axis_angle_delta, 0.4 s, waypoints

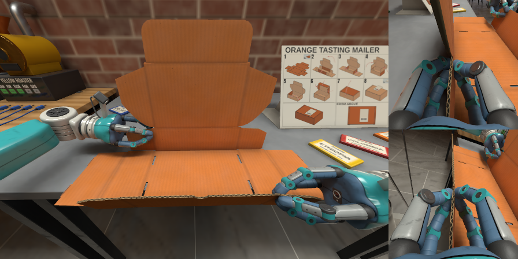R 280 -142 842, 4 98 -17, 88 -12 -46, 3, tips 0 -8 123, 9 0 123, 0 9 123, -8 0 123. L 457 125 842, 1 -99 -16, -70 -12 71, 0, tips 0 5 123, 8 0 123, 0 -8 121, -6 0 123. Base. Head 0 33. Camera 165 0 1045, 84 0 -54, 0 -100 0

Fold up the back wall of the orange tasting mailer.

right position: 0.0 -3.0 0.1; rotation: -0.07 0.02 1.00 1.4; gripper: 2.6; thumb: 0.0 -1.5 -0.1; index: 1.4 0.0 0.0; middle: 0.0 1.5 0.0; ring: -1.4 0.0 0.0
left position: 0.0 0.1 -0.1; rotation: 0.76 -0.65 -0.04 0.6; gripper: 0.0; thumb: -0.1 -2.9 -2.6; index: -3.6 0.3 -3.3; middle: -0.2 2.6 -1.9; ring: 3.5 0.3 -3.4
base: 0.0 0.0 0.0
head: -0.1 0.0
